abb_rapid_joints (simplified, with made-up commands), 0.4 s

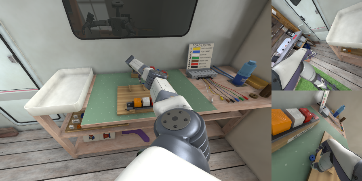R joints 63 60 -51 33 35 -99 107, 435 -768 39, 0 0 -100, -76 -65 0, 22, tips 15 21 125, 15 73 125, 6 44 74, -10 40 67, -21 39 60. L joints 89 14 -68 86 53 -97 62, 625 2 258, 0 0 -100, -100 0 0, 96, tips 15 12 123, 21 -106 124, 4 -106 125, -13 -107 122, -28 -104 102. Torso joints 649. Base. Head -59 39. Camera 94 -74 552, 40 -67 -63, -86 -52 0
T_ROB_R: MoveAbsJ [63.2,59.6,-50.9,33.0,34.9,-99.1,106.9], v10, fine, tool0;
T_ROB_R: g_MoveTo 22.5;
T_ROB_R: Set_thumb [15.3,20.7,124.8];
T_ROB_R: Set_index [15.2,72.8,125.2];
T_ROB_R: Set_middle [6.0,43.5,74.2];
T_ROB_R: Set_ring [-9.8,40.2,66.5];
T_ROB_R: Set_little [-21.3,39.1,59.7];
T_ROB_L: MoveAbsJ [89.3,14.3,-67.6,85.7,52.6,-96.8,61.8], v10, fine, tool0;
T_ROB_L: g_MoveTo 96.0;
T_ROB_L: Set_thumb [15.1,12.0,123.1];
T_ROB_L: Set_index [21.1,-105.7,124.2];
T_ROB_L: Set_middle [4.0,-106.2,125.3];
T_ROB_L: Set_ring [-12.5,-106.9,121.6];
T_ROB_L: Set_little [-28.1,-104.4,102.2];
Set_torso [649.2];
Set_base [0.0,0.0,0.0];
Set_head [-58.8,38.7];

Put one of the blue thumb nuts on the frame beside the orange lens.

T_ROB_R: MoveAbsJ [63.1,59.2,-51.0,32.2,34.7,-98.4,106.8], v10, fine, tool0;
T_ROB_R: Set_thumb [15.0,19.9,124.3];
T_ROB_R: Set_index [15.6,72.9,125.4];
T_ROB_R: Set_middle [5.9,44.0,74.0];
T_ROB_R: Set_ring [-9.8,40.2,66.7];
T_ROB_R: Set_little [-20.7,38.7,59.1];
Set_base [0.0,0.1,0.0];
